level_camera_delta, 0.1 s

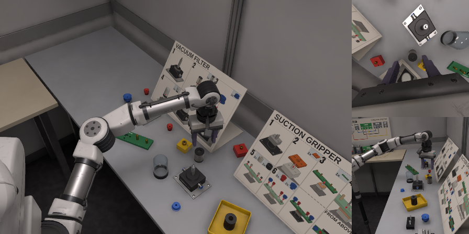R 111 865 730, 1 100 -1, -98 1 -22, 60. Camera 1010, 1 71 70, 100 -1 0

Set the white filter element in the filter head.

R493539520501495500500
